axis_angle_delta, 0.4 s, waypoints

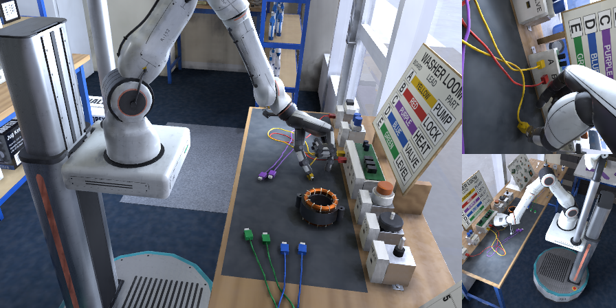R 607 158 886, 23 -52 -82, 94 33 5, 25, tips 20 34 176, 22 99 178, 9 62 105, -14 57 94, -30 55 85. Base. Camera 433 -894 1555, -9 85 -52, 99 12 3

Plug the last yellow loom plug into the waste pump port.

position: -0.9 -0.4 -0.4; rotation: 0.85 -0.44 -0.28 0.2; gripper: 2.7; thumb: 0.2 -0.2 0.0; index: 0.0 0.0 0.0; middle: 0.0 0.0 0.0; ring: 0.0 0.0 0.0; little: 0.0 0.0 0.0
base: 0.0 0.0 0.0
